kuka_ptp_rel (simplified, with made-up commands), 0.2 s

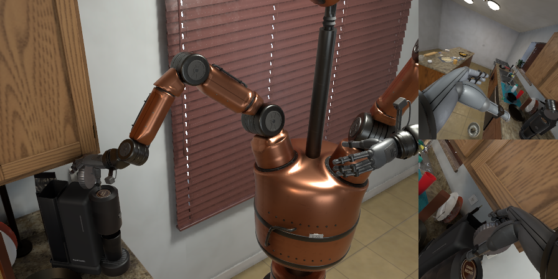R joints 38 29 -7 100 70 -51 -46, 363 -668 1339, -1 -42 -91, -3 -91 42, 81, tips 13 -10 103, 18 89 104, 3 90 105, -10 91 102. L joints 8 3 2 114 71 53 -35, 444 87 1615, -12 -94 -31, -99 13 -2, 81, tips 13 10 103, 18 -89 104, 3 -89 105, -11 -90 102. Torso joints 477. Camera 1348 69 2134, -83 -27 -49, -31 95 -1

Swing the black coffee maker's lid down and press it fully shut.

R: PTP_REL {A1 -0.51, A2 -2.13, A3 -0.15, A4 4.58, A5 -1.66, A6 -1.15, A7 2.79}
L: PTP_REL {A1 -0.01, A2 -0.21, A3 0.01, A4 0.20, A5 0.03, A6 0.00, A7 -0.04}
